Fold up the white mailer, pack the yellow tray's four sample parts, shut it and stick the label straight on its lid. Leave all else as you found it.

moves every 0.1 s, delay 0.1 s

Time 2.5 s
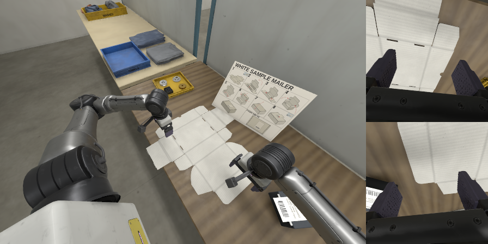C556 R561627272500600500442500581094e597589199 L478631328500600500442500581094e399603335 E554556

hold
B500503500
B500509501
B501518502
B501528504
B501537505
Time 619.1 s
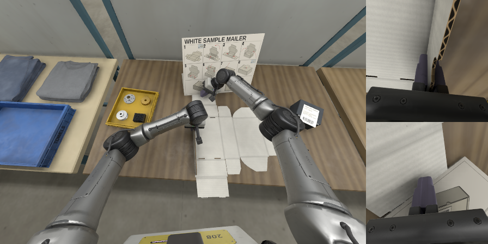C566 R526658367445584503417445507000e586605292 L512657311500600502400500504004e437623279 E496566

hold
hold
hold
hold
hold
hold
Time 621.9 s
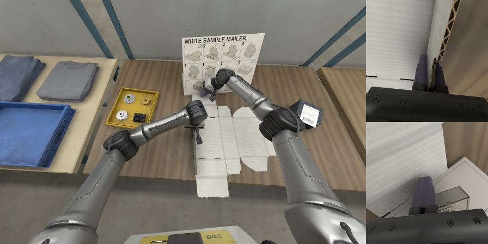C566 R526658367445584504417445507000e586605292 L512657311501600502400500504004e437623279 E496566

hold
hold
hold
hold
hold
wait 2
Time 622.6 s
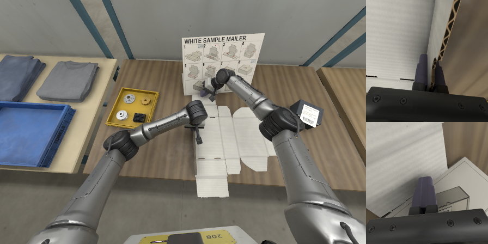C566 R526658367445584504417445507000e586605292 L512657311500600502400500504004e437623279 E496566

hold
hold
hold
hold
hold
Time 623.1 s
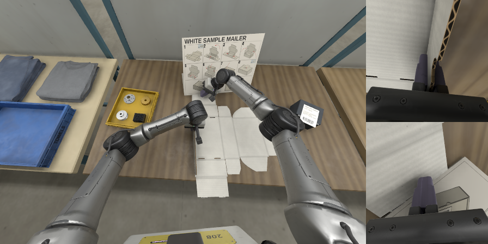C566 R526658367445584504417445507000e586605292 L512657311500600502400500504004e437623279 E496566

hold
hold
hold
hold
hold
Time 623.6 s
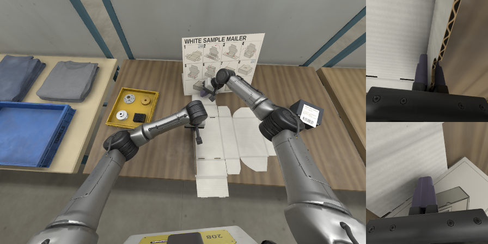C566 R526658367445584504417445507000e586605292 L512657311500600502400500504004e437623279 E496566

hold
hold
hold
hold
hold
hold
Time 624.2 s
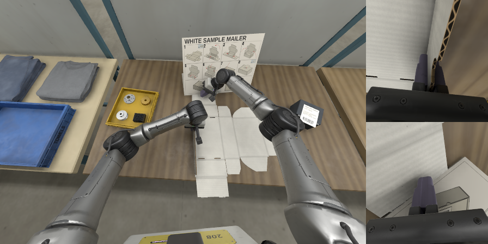C566 R526658367445584504417445507000e586605292 L512657311500600502400500504004e437623279 E496566

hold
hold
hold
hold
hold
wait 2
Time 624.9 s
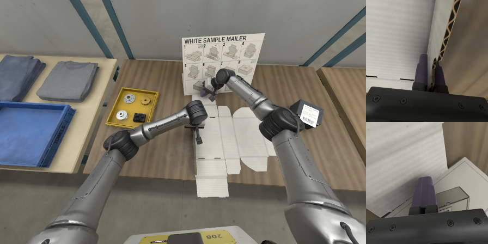C566 R526658367445584504417445507000e586605292 L512657311500600502400500504004e437623279 E496566

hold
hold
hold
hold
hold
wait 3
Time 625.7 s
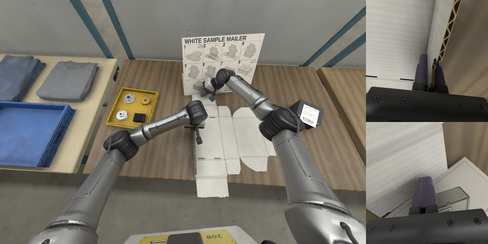C566 R526658367445584504416445507000e586605292 L512657311500600502400500504004e437623279 E496566

L501500493
hold
hold
hold
hold
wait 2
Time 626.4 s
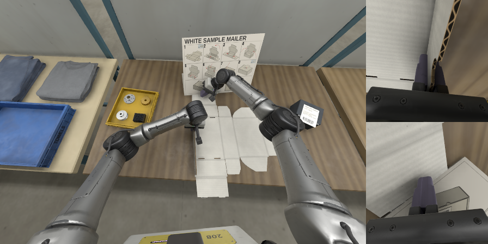C566 R526658367445584504417445507000e586605292 L512657311501600502400500504004e437623279 E496566

hold
hold
hold
hold
hold
L502500493
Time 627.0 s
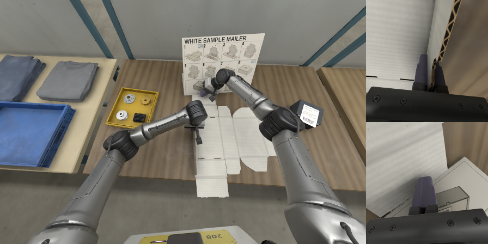C566 R526658367445584503417445507000e586605292 L512657311501600502400500504004e437623279 E496566

hold
hold
hold
hold
hold
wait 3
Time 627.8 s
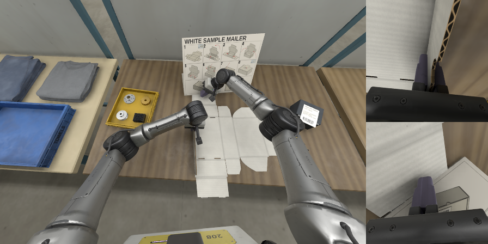C566 R526658367445584503417445507000e586605292 L512657311500600502400500504004e437623279 E496566

hold
hold
hold
hold
hold
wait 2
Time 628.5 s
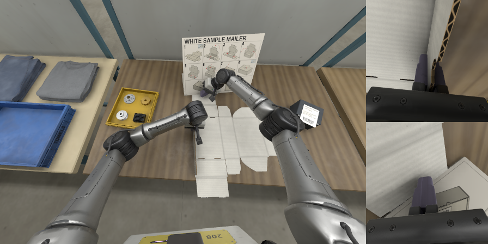C566 R526658367445584504417445507000e586605292 L512657311500600502400500504004e437623279 E496566

hold
hold
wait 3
L501500493
hold
hold
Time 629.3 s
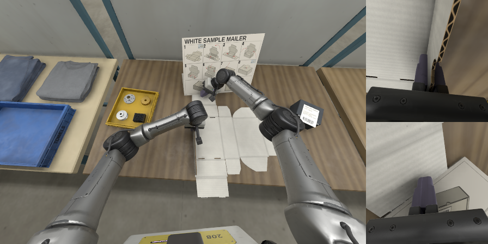C566 R526658367445584503417445507000e586605292 L512657311501600501400501504004e437623279 E496566

hold
hold
hold
hold
hold
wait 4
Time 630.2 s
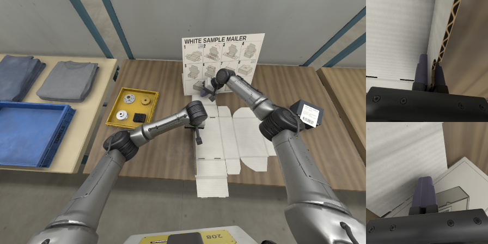C566 R526658367445584503417445507000e586605292 L512657311501600502400500504004e437623279 E496566

hold
L501500493
hold
hold
hold
hold
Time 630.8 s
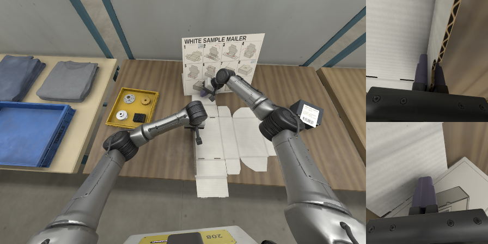C566 R526658367445584503417445507000e586605292 L512657311501600502400501504004e437623279 E496566

hold
hold
hold
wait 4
L501500493
hold
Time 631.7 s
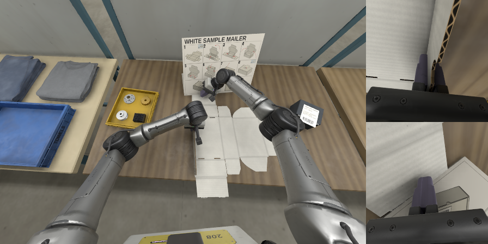C566 R526658367445584503417445507000e586605292 L512657310501600502400501504004e437623279 E496566

hold
hold
hold
hold
hold
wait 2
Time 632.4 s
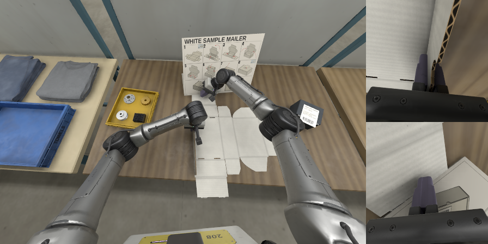C566 R526658367445584503417445507000e586605292 L511657310501600502400501504004e437623279 E496566

hold
hold
hold
hold
hold
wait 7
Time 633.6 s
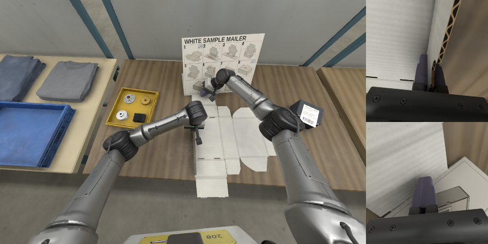C566 R526658367445584503417445507000e586605292 L511657310501600502400500504004e437623279 E496566

hold
hold
L502500493
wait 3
L501500493
hold
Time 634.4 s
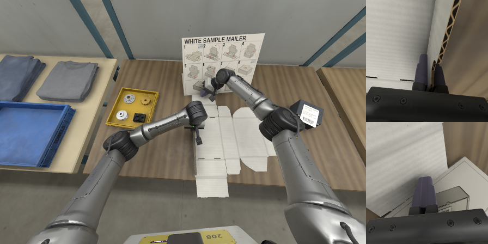C566 R526658367445584503417445507000e586605292 L512657310500600501400500504004e437623279 E496566

hold
hold
hold
hold
hold
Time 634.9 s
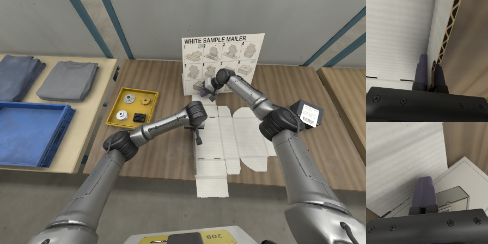C566 R526658367445584503417445507000e586605292 L511657310501600501400501504004e437624278 E496566

hold
hold
hold
hold
hold
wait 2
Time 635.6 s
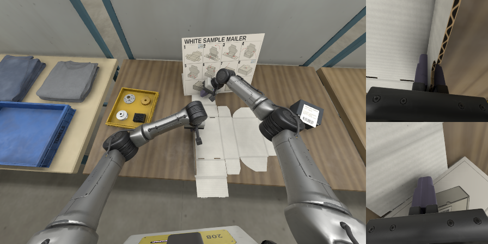C566 R526658367445584503417445507000e586605292 L511657310501600502400500504004e437624278 E496566

hold
hold
L501500493
hold
hold
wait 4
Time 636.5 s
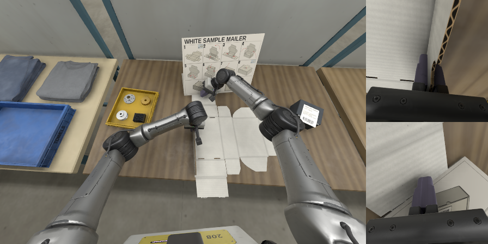C566 R526658367445584503417445507000e586605292 L511657310501600502400500504004e436624278 E496566

hold
hold
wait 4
L502500493
hold
hold
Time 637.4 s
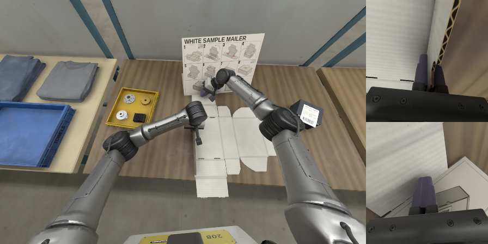C566 R526658367445584503417445507000e586605292 L511657310500600502400500504004e437624278 E496566

hold
hold
hold
hold
hold
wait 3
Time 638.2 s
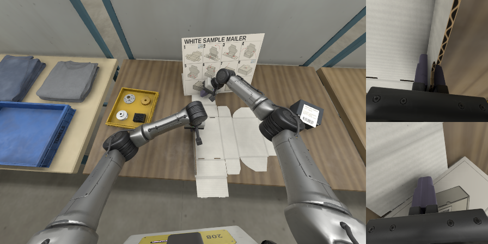C566 R526658367445584503417445507000e586605292 L511657310500600501400500504004e437624278 E496566

hold
hold
hold
hold
hold
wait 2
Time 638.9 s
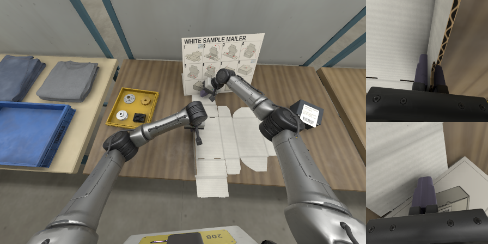C566 R526658367445584503417445507000e586605292 L512657310501600502400500504004e437624278 E496566

hold
hold
L501500495
R501503501 L500500497
R501499497 L500500499
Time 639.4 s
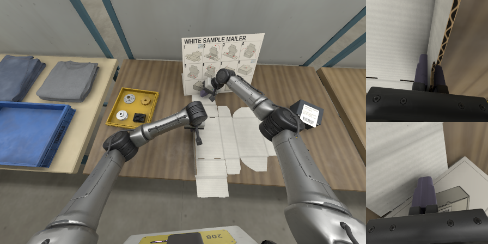C566 R526658367445584504417445507000e586605292 L511657310501600501400500504004e437624278 E496566

R502494492 L500499500
R501490489 L501499500
R503490489e516493496
R502494494
R500498498
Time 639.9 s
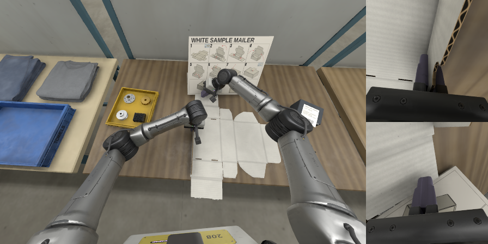C566 R527654363446584505416446507000e592603291 L511657310501600500400501509003e437623279 E496566

hold
hold
hold
R501500500
hold
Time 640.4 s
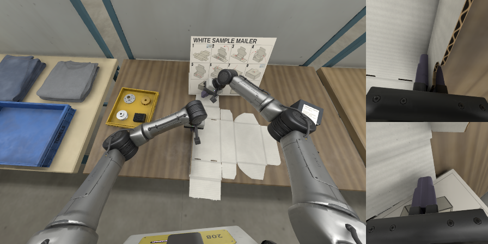C566 R527654363446584504416446507000e593603291 L511657310501600500400501510003e437623279 E496566

hold
hold
hold
hold
hold
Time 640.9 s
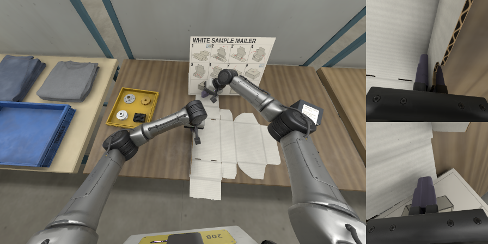C566 R527654363446584504416446507000e593603291 L511658310501600500400501510003e437623279 E496566

hold
hold
hold
hold
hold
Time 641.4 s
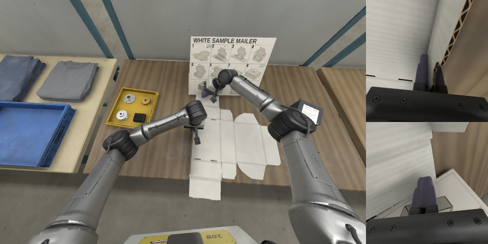C566 R527654363446584504416446507000e593603291 L511658310501600500401501510003e437623279 E496566

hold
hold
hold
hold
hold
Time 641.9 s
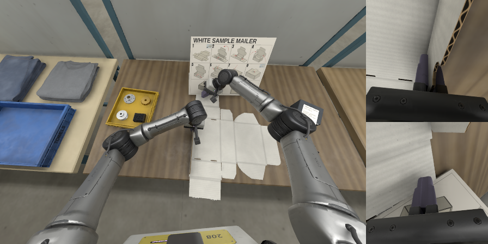C566 R527654363446584504416446507000e593603291 L511658310501600500401501510003e437623279 E496566

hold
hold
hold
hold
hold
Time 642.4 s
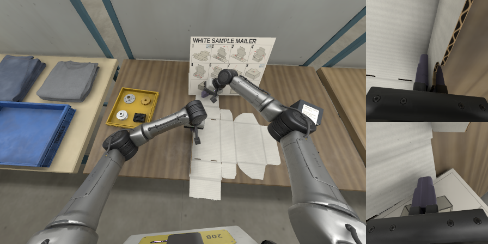C566 R527654363446584504416446507000e593603291 L511657310500600500400501509003e437623279 E496566

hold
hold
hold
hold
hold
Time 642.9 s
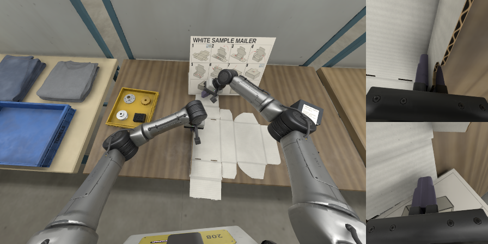C566 R527654363446584504416446507000e593603291 L511658310501600500400501509003e437623279 E496566

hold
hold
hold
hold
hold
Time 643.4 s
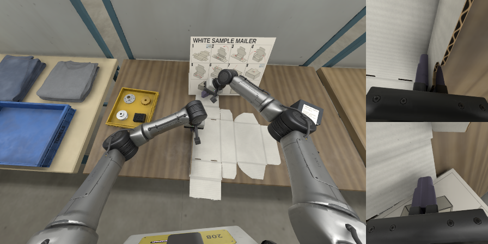C566 R527654363446584504416446507000e593603291 L511657310500600500400500509003e437623279 E496566

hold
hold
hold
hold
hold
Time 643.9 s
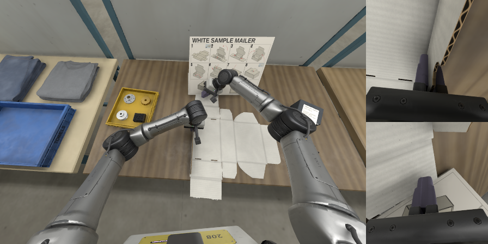C566 R527654363446584504416446507000e593603291 L511658310501600500400501509003e437623279 E496566

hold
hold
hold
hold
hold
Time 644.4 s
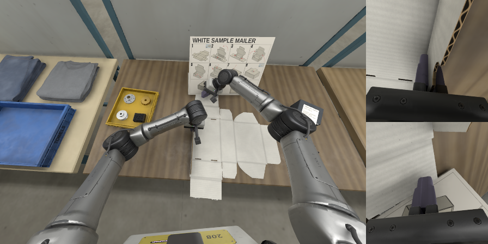C566 R527654363446584504416446507000e593603291 L511657310501600500400501509003e437623279 E496566

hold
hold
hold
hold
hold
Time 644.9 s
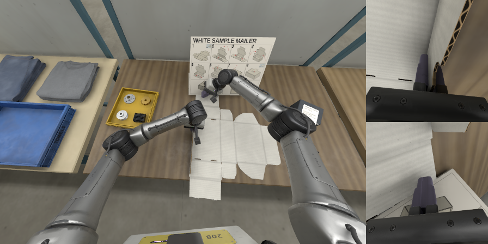C566 R527654363446584504416446507000e593603291 L511657310501600500400501509003e437623279 E496566

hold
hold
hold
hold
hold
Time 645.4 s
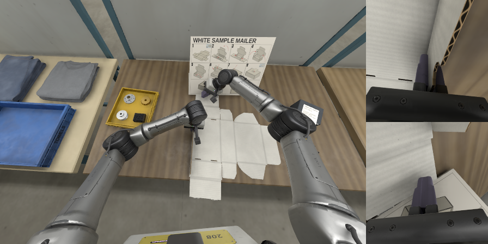C566 R527654363446584504416446507000e593603291 L511657310501600500400501510003e437623279 E496566

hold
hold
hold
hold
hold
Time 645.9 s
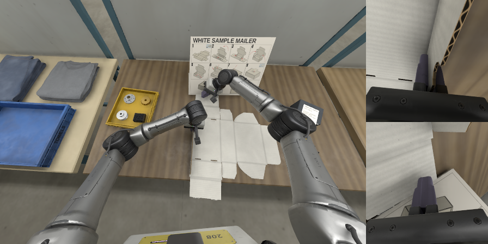C566 R527654363446584504416446507000e593603291 L511657310501600500400501509003e437623279 E496566

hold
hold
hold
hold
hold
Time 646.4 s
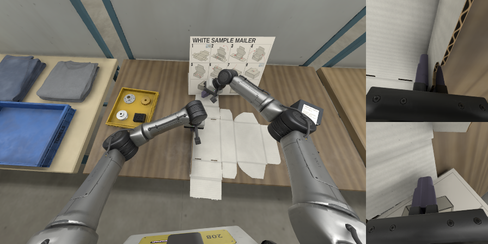C566 R527654363446584504416446507000e593603291 L511658310501600500400501509003e437623279 E496566

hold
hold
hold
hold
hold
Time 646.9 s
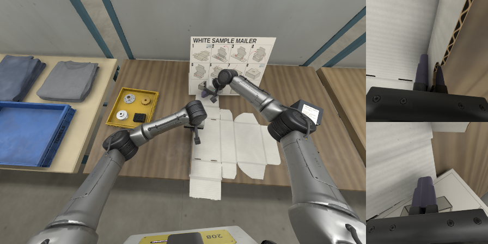C566 R527654363446584504416446507000e593603291 L511658310501600500400501510003e437623279 E496566

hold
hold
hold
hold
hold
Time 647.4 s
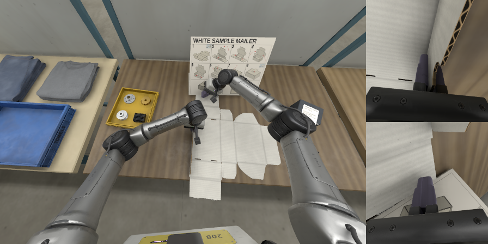C566 R527654363446584504416446507000e593603291 L511657310501600500400501510003e437623279 E496566

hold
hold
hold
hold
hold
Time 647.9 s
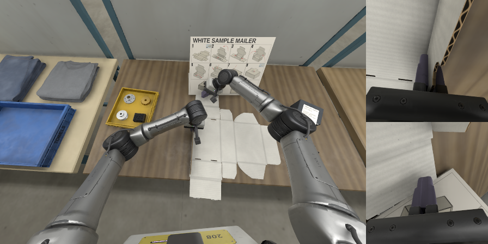C566 R527654363446584504416446507000e593603291 L511657310501600500400501510003e437623279 E496566

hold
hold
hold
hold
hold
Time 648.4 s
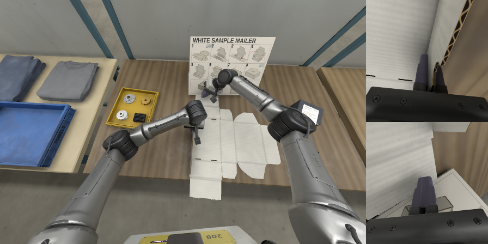C566 R527654363446584504416446507000e593603291 L511657310501600500400501509003e437623279 E496566

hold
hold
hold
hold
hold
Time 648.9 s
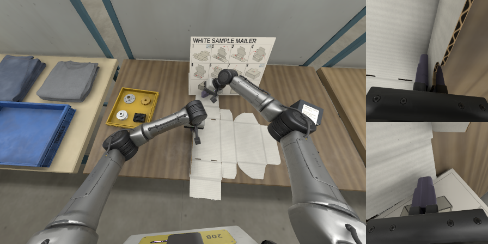C566 R527654363446584504416446507000e593603291 L511657310501600500400501509003e437623279 E496566

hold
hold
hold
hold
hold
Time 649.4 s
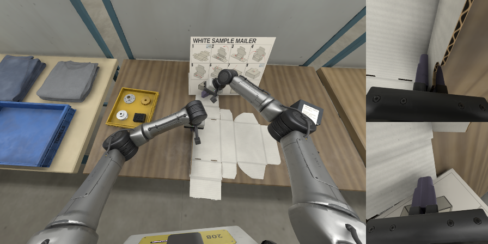C566 R527654363446584504416446507000e593603291 L511657310500600500400500509003e437623279 E496566

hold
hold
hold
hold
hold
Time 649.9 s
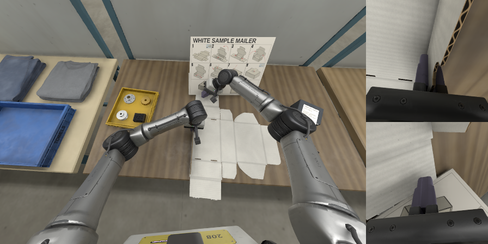C566 R527654363446584504416446507000e593603291 L511658310501600500400501510003e437623279 E496566

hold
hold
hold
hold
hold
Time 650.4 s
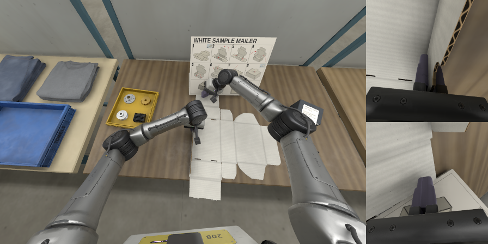C566 R527654363446584504416446507000e593603291 L511657310501600500400501510003e437623279 E496566

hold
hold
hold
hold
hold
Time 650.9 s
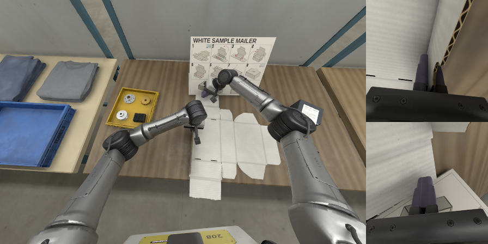C566 R527654363446584504416446507000e593603291 L511657310501600500400501509003e437623279 E496566

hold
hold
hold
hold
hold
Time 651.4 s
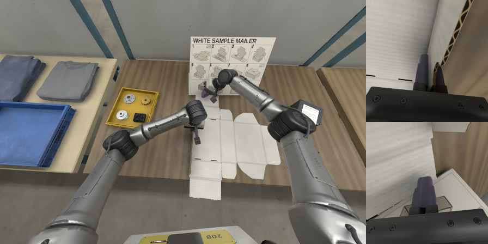C566 R527654363446584504416446507000e593603291 L511657310500600500400500509003e437623279 E496566

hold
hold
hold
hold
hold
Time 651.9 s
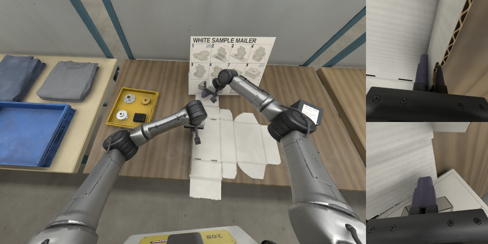C566 R527654363446584504416446507000e593603291 L511658310501600500400501510003e437623279 E496566

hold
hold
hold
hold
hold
